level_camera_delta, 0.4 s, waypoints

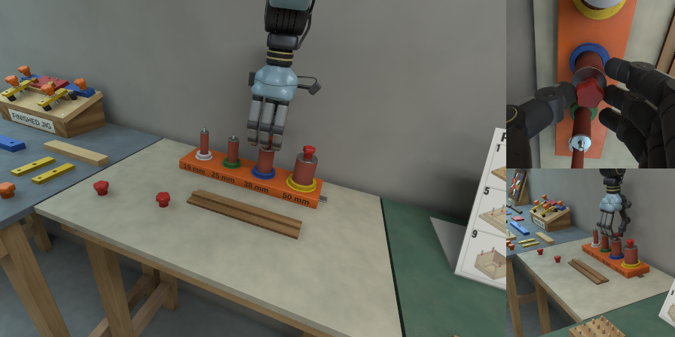R 68 245 607, 1 100 0, -27 0 -96, 26, tips 0 -27 176, 30 22 178, 0 22 178, -30 21 178. Camera 384, 6 49 87, 99 -12 0

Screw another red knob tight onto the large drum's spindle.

R500500500500557500482t500528489i500487495m500484494r500487495
